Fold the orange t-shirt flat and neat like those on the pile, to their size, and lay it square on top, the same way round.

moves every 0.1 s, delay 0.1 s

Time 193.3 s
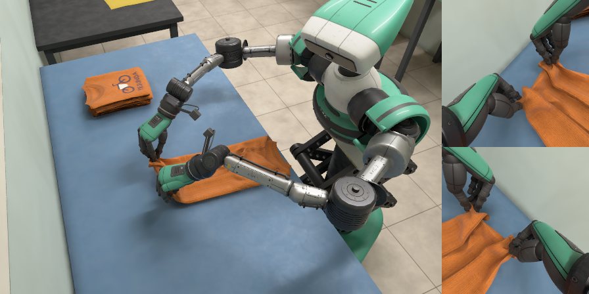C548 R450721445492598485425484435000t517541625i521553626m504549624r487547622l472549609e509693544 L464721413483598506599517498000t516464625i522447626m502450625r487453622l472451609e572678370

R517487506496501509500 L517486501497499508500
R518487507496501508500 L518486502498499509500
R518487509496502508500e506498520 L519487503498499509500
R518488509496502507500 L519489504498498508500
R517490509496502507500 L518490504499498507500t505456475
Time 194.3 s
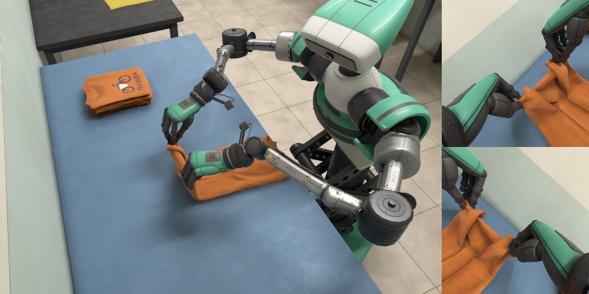C548 R466710452466590473430457444000t517541625i521553626m504549624r487547622l472549609e515694561 L480710415456590499590544501000t516463625i522446627m502450625r487453622l472451609e588677360

hold
R500500500
hold
L501499500 B499500500
B492500500
B479500500
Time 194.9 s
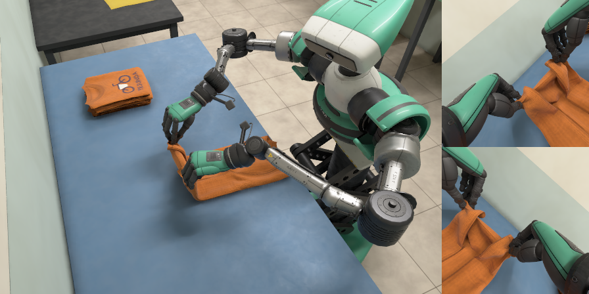C548 R466710452466590473430457444000t517541625i521553626m504549624r487547622l472549609e515694562 L480710416457590499590543501000t516463625i522446627m502450625r487453622l472451609e589677360

B465500500
B453500500
B444500500
R502499501 B438500500
B436501500
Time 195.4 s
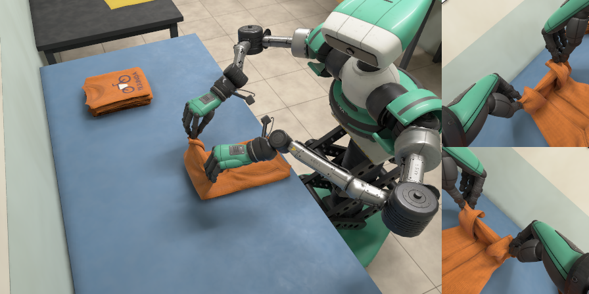C548 R484709459466590473430457444000t517541625i521553626m504549624r487547622l472549609e533694568 L498710422457590499590543501000t516463625i522446627m502450625r487453622l472451609e607677366

B438501500
B443500500
B450500500
B460500500
B473500500
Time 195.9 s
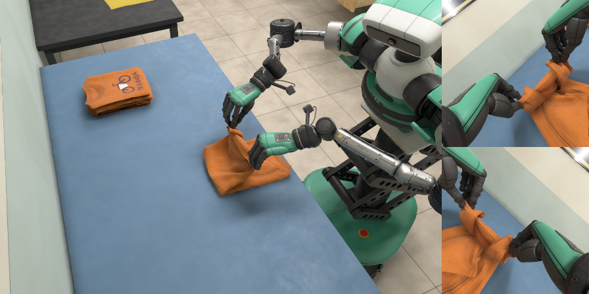C548 R514709469465590473430456444000t517541625i521553626m504549624r487547622l472549609e563694579 L528709433456590499590544501000t516463625i522446627m502450625r487453622l472451609e636677377

B488500500
hold
hold
B499500500
hold
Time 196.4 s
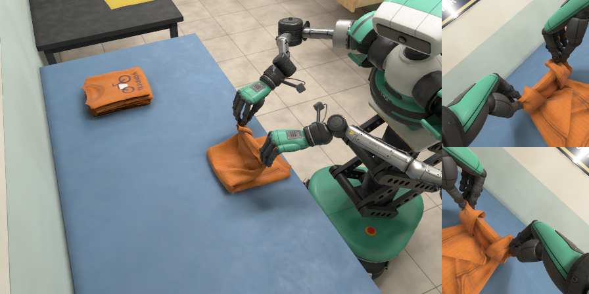C548 R520710472466590474430457444000t517541625i521553626m504549624r487547622l472549609e569694581 L534710435457590499590543501000t516463625i522446627m502450625r487453622l472451609e643678379

hold
hold
hold
hold
hold
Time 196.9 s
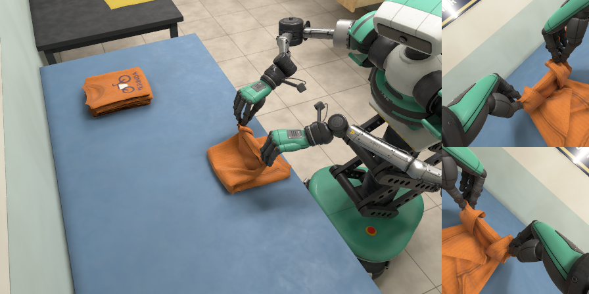C548 R520710472466590474430457444000t517541625i521553626m504549624r487547622l472549609e570694581 L535710435457590499590543501000t516463625i522446627m502450625r487453622l472451609e643677379

hold
hold
hold
hold
hold
R504501502 L503502501
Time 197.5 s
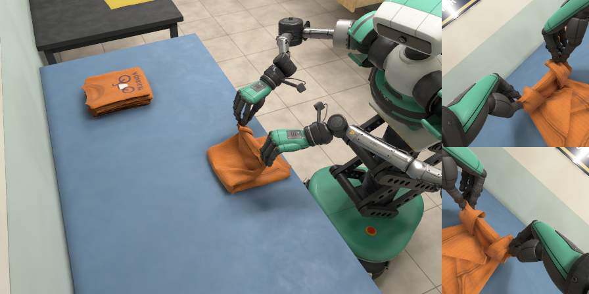C548 R520710472466590474430457444000t517541625i521553626m504549624r487547622l472549609e570694581 L535710435457590499590543501000t516463625i522446627m502450625r487453622l472451609e643677379

R508504503 L505505502
R511507504 L507508503
R513508505 L508509503
R515510506 L509512503
R516512506 L509513503
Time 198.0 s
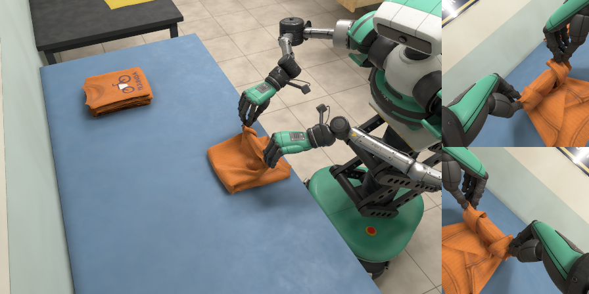C548 R525713474466590473430456444000t517541625i521553626m504549624r487547622l472549609e571695583 L538713436457590499590543501000t516463625i522446627m502450625r487453622l472451609e644679379

R516515506 L509515503500499499500
R515516506501500499500 L508516503
R514516506501500498500 L507516502501500498500
R513516505501501498500 L506516501501500498500
R511516505501501497500 L505515501501499498500
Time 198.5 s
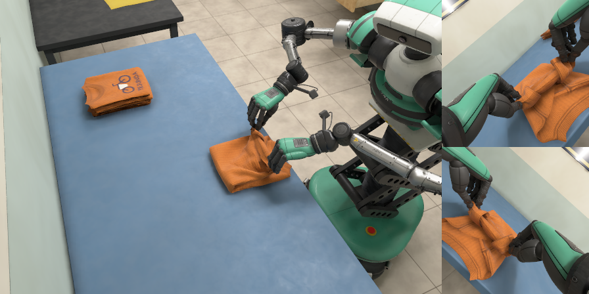C548 R533721477467591474429458444000t517541625i521553626m504549624r487547622l472549609e574698588 L542721437458591499591542501000t516463625i522446627m502450625r487453622l472451609e646683378

R509515504 L504514501501499498500e500502500
R507513503500500498500 L503511501501499498500
R505510502500501498500 L502508500
R503505501 L501505500501500499500
hold
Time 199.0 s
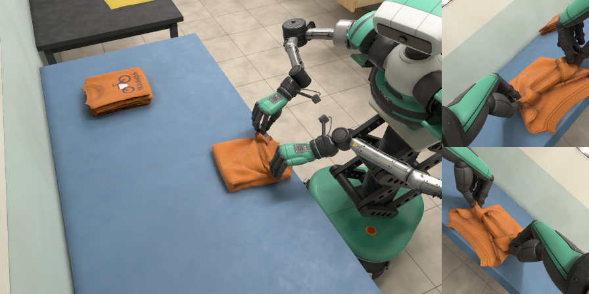C548 R537727478470592475427461444000t517541625i521553626m504549624r487547622l472549609e576700589 L543727438461592500592539503000t516463625i522446627m502450625r487453622l472451609e646684378

hold
hold
hold
hold
R499499501
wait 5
Lt505457476
R501500501501500499500t504537479i497477489m501493496r500503500l499503500 L502500501500500499500t504463481i496524489m503509495r500497500l500497500
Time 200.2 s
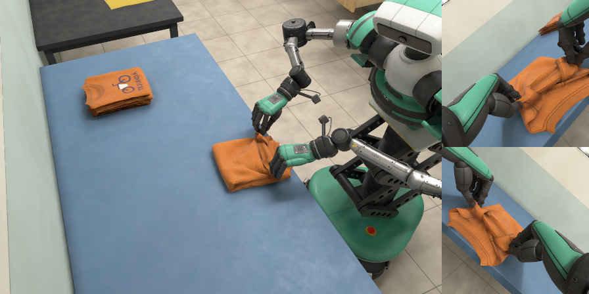C548 R537728478470592475426461445000t517541625i521553626m504549624r487547622l472549609e576700589 L543728438461592501592539503000t516463625i522446627m502450625r487453622l472451609e646685378

R503500502501500498500t500514492i499494496m500506499r500508500l498511501 L503500501501500498500t501484493i498503498m502497498r500489501l498489501
R502499501501500497500t498488499i499513499m500519501r499518501l500518501 L502499501501500497500t499509499i499488499m502483500r500480501l499479500
R501498500501500496500t498480500i499518499m500516500r500521501l500520500 L501498500501499496500t499516500i499483499r499478501l501480500
R500496500502500495500t499476501i499519499m500518501r501513499l501513499e496492497 L500495500502500495500t499520501i499482498m502482500r501487499
R499494500502500494500t500487501i500510500m500509501r501508499l501507499 L499493500502500495500t500511501i500490499m501491500r501493499l501493499
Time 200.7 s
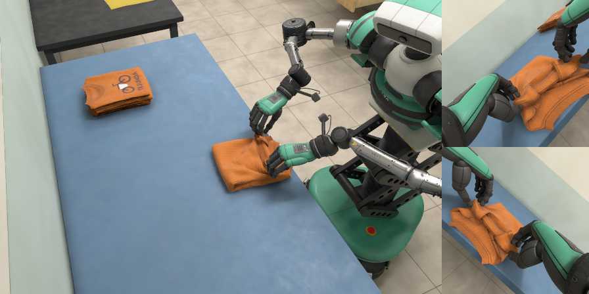C548 R538728479475594477424466444023t515529624i521567625m504566625r487567622l472569610e576700589 L544728438466594502594534505024t515473624i521433626m504434625r487432623l472430610e646684378

R499491499502500494500t500496500i500502500m500504500l501504499 L498491499502500494500t500503500i500498500m500496500
R498491498502500494500t500501500 L498491500502500494500
R497491498502500495500r500501500 L496492499502500494500
R495493497502499495500 L495493499502501495500
R494493496502499495500 L493493499502501495500
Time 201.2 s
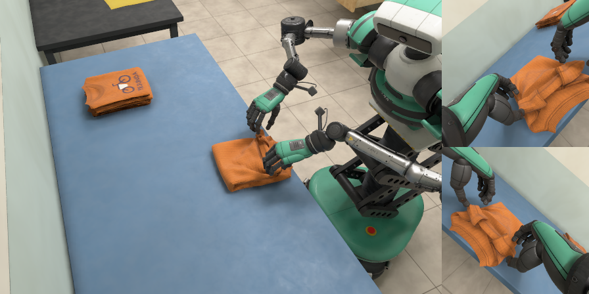C548 R537724478485597480422476443036t515521624i521572625m504572625r488572621l473575609e573696587 L543724438476597505597523505036t515479624i521428626m504428625r488428622l472425609e644680379

R493493495502499495500 L492494500501501496500
R494495496502499496500 L493494499501501497500
R495496497 L495495499501501497500
R498497498500500499500 L497497500
hold
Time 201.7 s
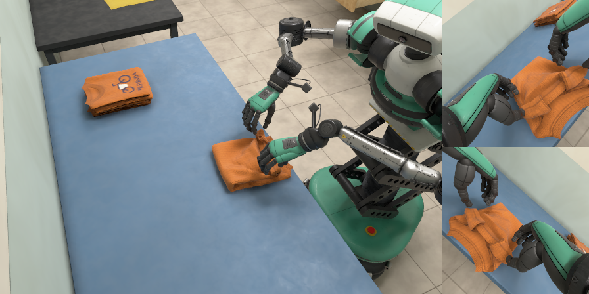C548 R534721476492598483421483441035t515521624i521572625m504572625r488572621l473575609e571695582 L540721437483598508598517504036t515479624i521428626m504428625r488428622l472425609e640678380

R500500500
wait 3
R500500500501500499500t500494500i500506500m500506500r500507500l500506500 Lt500505500i500494500m500495500r500494500l500495500
Rt500492500i500508500m500508500r500509500l500507500 L500501501500500498500t500508500i500492500m500492500r500491500l500492500
R499500499501499498500i500507500l500506500 L500501501501500497500i500493500
R499501498501499497500l500503500 L500501502501501497500
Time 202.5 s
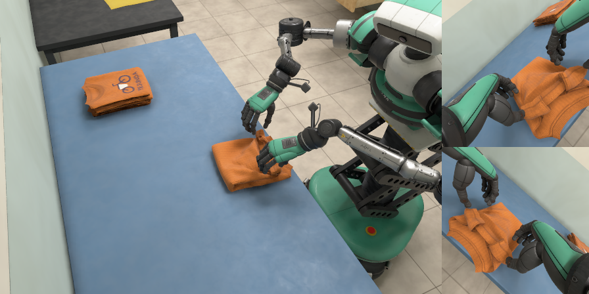C548 R534721476493598484421485441045t515517624i521577625m504577625r488578622l472580609e570694582 L540721438484598508599515504045t515483624i521423626m504423625r488423622l472421609e639678381

R499501498502499497500 L501501503501501497500
R499501499502499497500 L501502504501501496500e495495503
R499501498502499496500 L501502503501501496500
R500502498502499496500 L501502504501501495500
R500503498502499496500 L502504505501501495500
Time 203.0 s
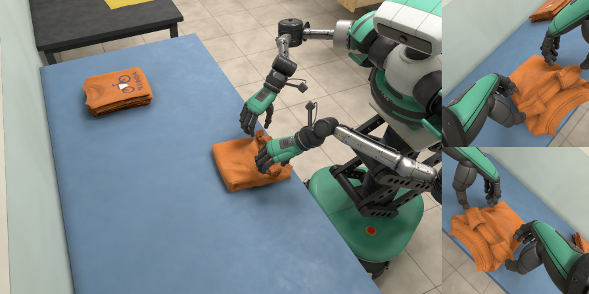C548 R533722475498599486421490439051t515514624i521580625m504580625r488581621l472582609e569694579 L541723439490599510600509503052t515487624i521420626m504420625r488419622l472418609e638677382

R500504498502499495500 L502504505501501495500
R501504498502499495500 L502505504502501494500
R502505498503499494500 L503505505503501493500
R503506499503499494500 L504505506502502494500
R505506500502499495500 L506504507502501495500
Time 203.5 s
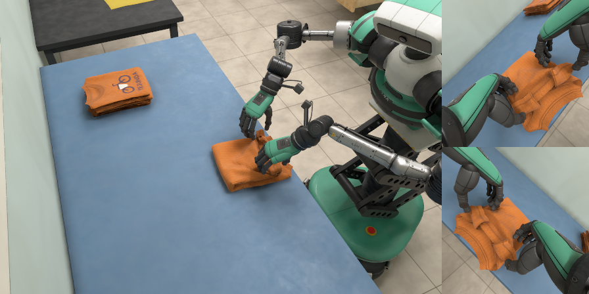C548 R534724474509599491422501437051t515514624i521580625m504580625r488581621l472582609e568694576 L542725442502599513600498501052t515487624i521420626m504420625r488419622l472418609e635677384

R508503502501499497500 L510502506
R510501503 L514499506
R512499505500500499500 L515497506
R514497505 L514496506
R513495505e502495508 L513495505
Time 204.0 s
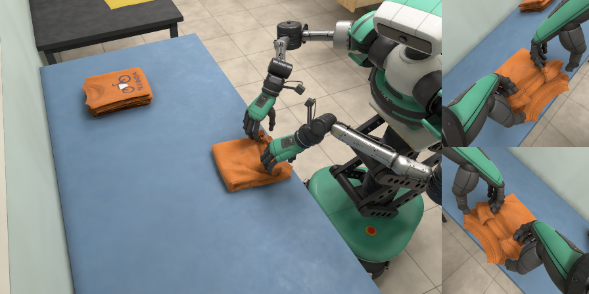C548 R538726475514599493423506436051t515514624i521580625m504580625r488581621l472582609e568695576 L547726445506599515600494500052t515487624i521420626m504420625r488419622l472418609e636677383

R512495505 L512495504
R511496504 L512496504
R510498504 L511498504
R508500504 L509499503
R508500503 L508500503e504496498
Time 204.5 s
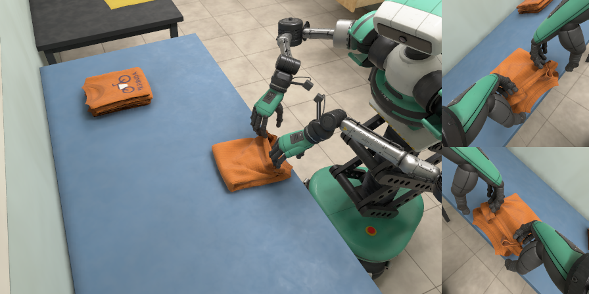C548 R544724478514599493423507436051t515514624i521580625m504580625r488581621l472582609e569693580 L554724447506599515600494500052t515487624i521420626m504420625r488419622l472418609e639676381

R507500502 L507500503
R506500502 L506500502
L504499501
R501500501
hold
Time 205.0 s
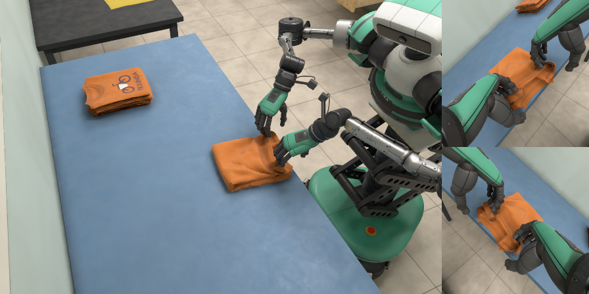C548 R548725479514599493423507436051t515514624i521580625m504580625r488581621l472582609e570694581 L557724448506599514600494500052t515487624i521420626m504420625r488419622l472418609e641675380

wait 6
L500500500
hold
L500500500500501500500
R498498499500499500500 L496498500
R495497498499498500500 L492495499499502500500
R493497498499498499500 L489495498499503500500
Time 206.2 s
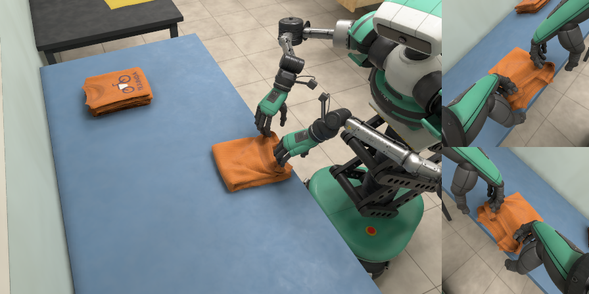C548 R547725479514599493424507436051t515514624i521580625m504580625r488581621l472582609e570694581 L557724448507599515600494499052t515487624i521420626m504420625r488419622l472418609e640676381

R492499498499498499500 L488496498499503500500
R493499497 L489497499
R494500497 L490498499500502500500
R495502497 L491500499
R495504497 L490501498
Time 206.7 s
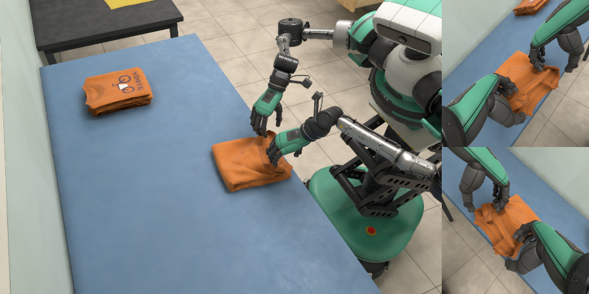C548 R544724477516598492425507434051t515514624i521580625m504580625r488581621l472582609e569694580 L551722448508599513600493494052t515487624i521420626m504420625r488419622l472418609e636675383

R496506497 L490503499
R498506498 L490505500
R501506500 L493508500
R504506502 L497509501
R506505502 L501510502
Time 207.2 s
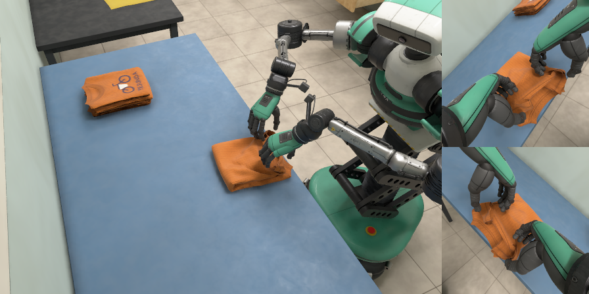C548 R542727476516598492425507434051t515514624i521580625m504580625r488581621l472582609e569695579 L546725447508599513600493494052t515487624i521420626m504420625r488419622l472418609e633676384

R507503502 L505509503
R507502503 L508507503
R507501503 L509504504
R508500503 L509501504e504497498
R508499503 L510500503
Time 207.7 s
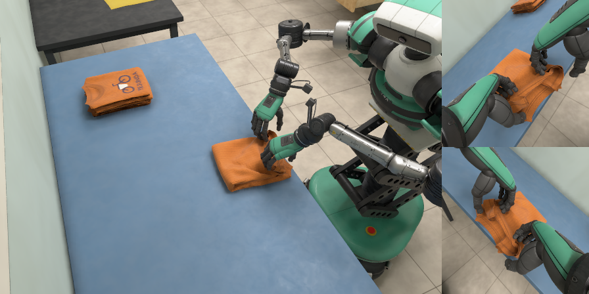C548 R546729478516598492425506434051t515514624i521580625m504580625r488581621l472582609e570696581 L548729449507599513600493494052t515487624i521420626m504420625r488419622l472418609e634678384

R508500503 L511499503
R507500503 L512500504
R507500503 L512500504
R507500504 L511501504
R507501504 L511501504
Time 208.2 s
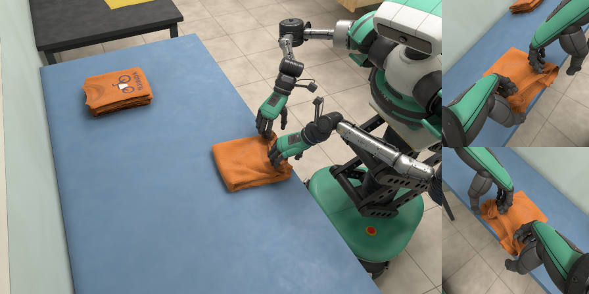C548 R549729479515598492425506434051t515514624i521580625m504580625r488581621l472582609e571696583 L554729450507599513600494494052t515487624i521420626m504420625r488419622l472418609e637677382

R507501503 L511501504
R507501503 L511501504
R508501503 L511502504
R508501503e502496505 L510502504
R507501504 L510502504
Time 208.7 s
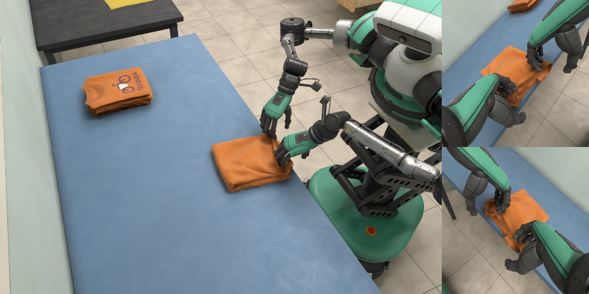C548 R553730481515598492425506434051t515514624i521580625m504580625r488581621l472582609e572696585 L560730452507599513600494494052t515487624i521420626m504420625r488419622l472418609e639678381

R507500504 L511502504
R507501503 L511502504
R507501503 L511502503
R507501503 L510502503
L507502503
